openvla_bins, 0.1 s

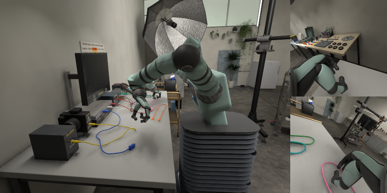R 102 22 1404, -8 87 49, 91 -13 38, 2, tips 15 28 90, 15 49 92, 5 37 63. L -28 108 652, -30 94 -13, -76 -16 63, 13, tips 14 -22 90, 14 -57 92, 5 -37 62. Base. Camera 423, -2 -96 -27

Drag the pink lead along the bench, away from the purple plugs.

127 131 132 128 128 128 0 128 130 128 128 128 128 128 128 128 128 128 128 128 128 128 41 128 128 128 128 128 128 128 128 128 128 128 128
